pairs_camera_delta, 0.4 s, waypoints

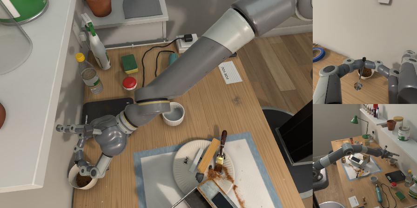R -220 163 563, -76 61 23, -47 -75 47, 0, tips 0 -15 158, 30 112 168, 0 8 160, -30 113 167. Camera 742, -5 -51 -86

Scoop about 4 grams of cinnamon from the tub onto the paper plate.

position x=-25 y=-2 z=-3 rotation rx=-1.2 ry=+1.8 rz=+12.9 thumb thumb_x=+0 thumb_y=+3 thumb_z=-2 index index_x=+0 index_y=+6 index_z=-5 middle middle_x=+0 middle_y=-4 middle_z=-2 ring ring_x=+0 ring_y=+5 ring_z=-4
